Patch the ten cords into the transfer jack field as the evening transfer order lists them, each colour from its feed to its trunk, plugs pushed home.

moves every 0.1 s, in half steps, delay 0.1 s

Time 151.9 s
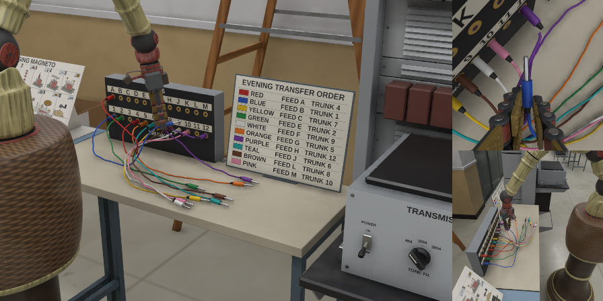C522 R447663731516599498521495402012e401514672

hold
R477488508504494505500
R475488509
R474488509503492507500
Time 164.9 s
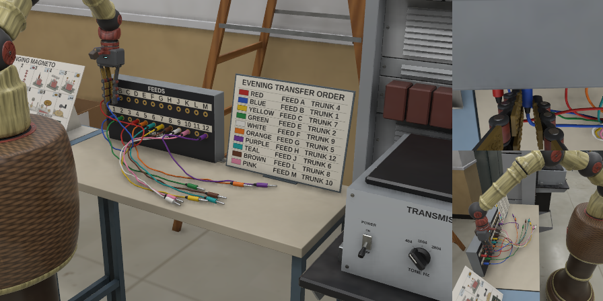C522 R398656779497600495585500448012e381529695

R519488529505500498500
R518488525
R510488513
R504490505
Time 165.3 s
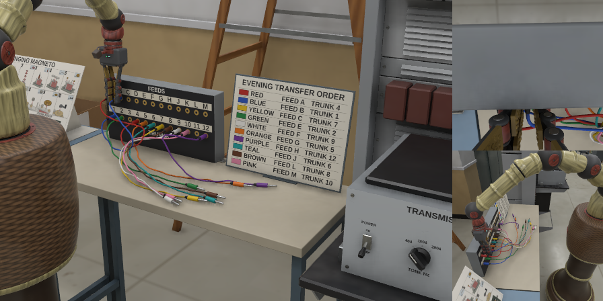C522 R400656782497600494585499448012e382533697

R501492497504500500500
R497492493
hold
R499492492
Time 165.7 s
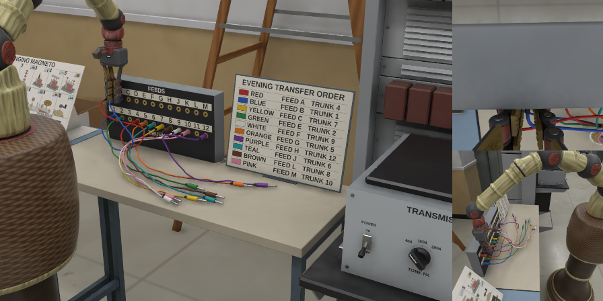C522 R400656782497600496585500448012e382531696

hold
hold
R499494492500500500510
hold
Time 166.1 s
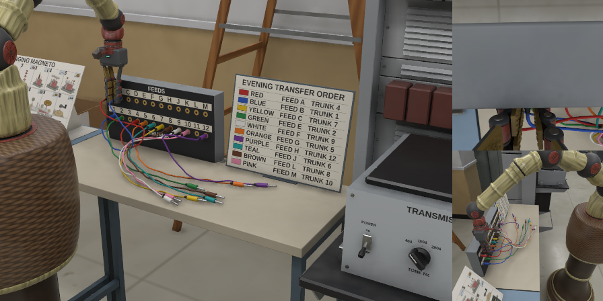C522 R400656782497600496585500448012e382530696

R497494493
hold
hold
hold
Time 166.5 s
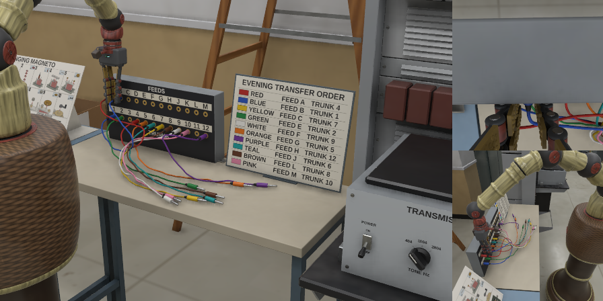C522 R399655781497600496585500448022e382530696

R501492497
R500482496
R504468483500502500500
R511456465500506500500
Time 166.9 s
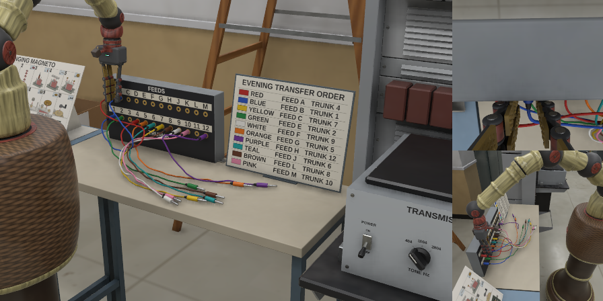C522 R399654781497600496585500448022e382529695

R527456442500514500500
R546470421500522500500
R559490404499528498500
R566500401501534497500
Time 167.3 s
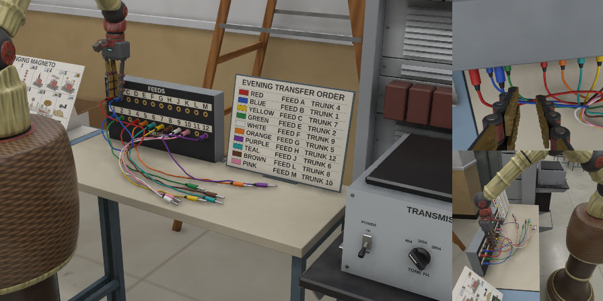C522 R406647768497600497579500439022e384518688

R565508399501536497500
R565514399499538498500
R564520398499538498500
R565522399499538498500
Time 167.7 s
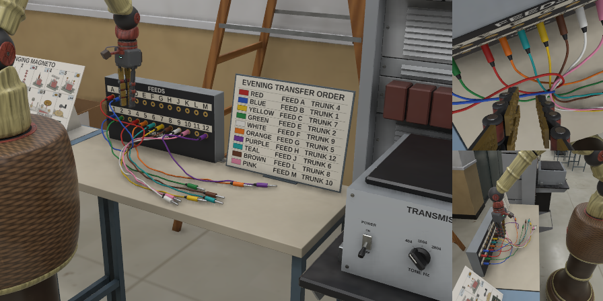C522 R419650748497600498561500420022e391509679

R564522398501538497500
R565520399501538497500
R564522398499538498500
R565522399499538498500
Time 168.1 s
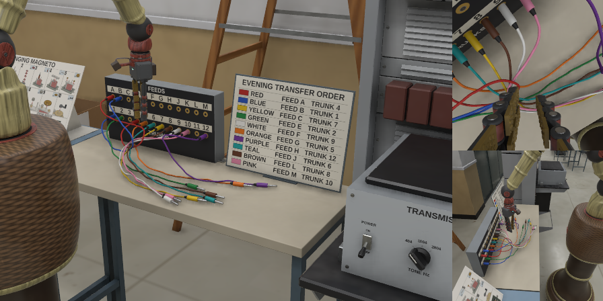C522 R432655728498600500537501407022e400505670

R565522399498538496500
R565524399498538496500
R565522399498536496500
R565522399498536496500
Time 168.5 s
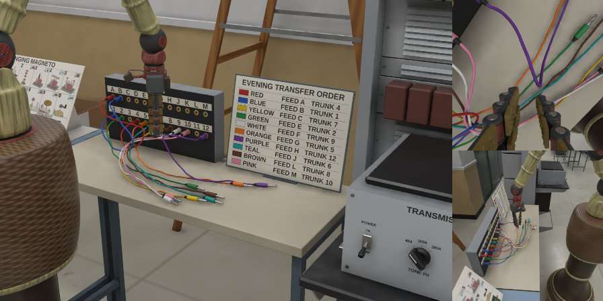C522 R446661708499600501511501401022e409505662

R565522399500538496500
R565524399498538496500
R565526399498538496500
R568526400498536496500
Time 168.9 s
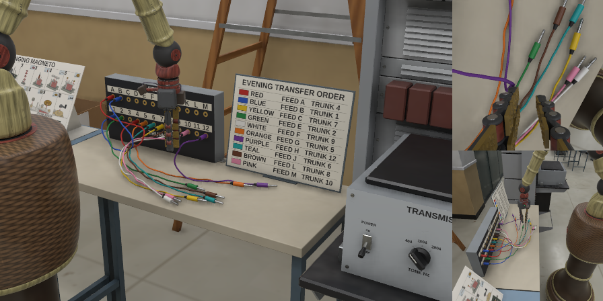C522 R459666688501600500484501401022e418506653

R564526402498534496500
R563526405498528496500
R552522418499520498500
R537516440497512499500
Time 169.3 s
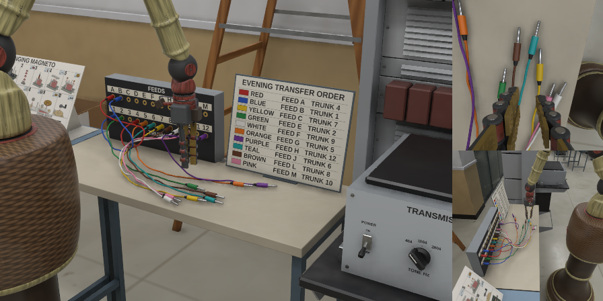C522 R472672668502600500463501407022e429509643

R520508467
R508502488
R499498498499500498500
hold
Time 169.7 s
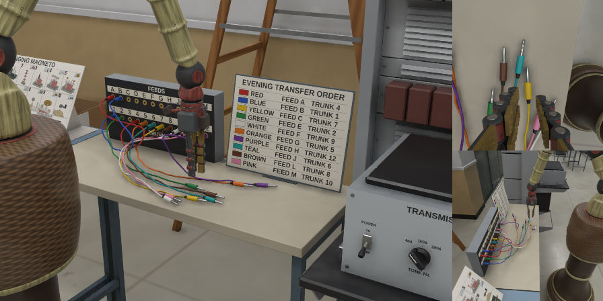C522 R476674662502600499459500409022e434511639

hold
hold
R500496500
R498502501
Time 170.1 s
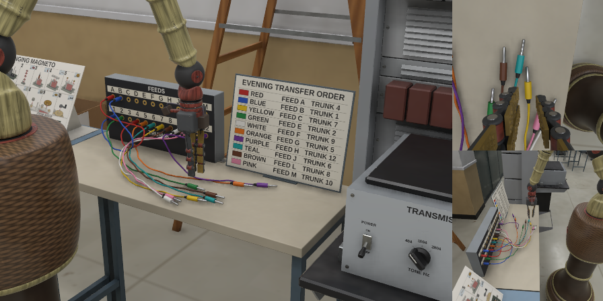C522 R475674662503600499459500409022e433511639

R494510501
R487528501
R483548505499500498500
R479562507
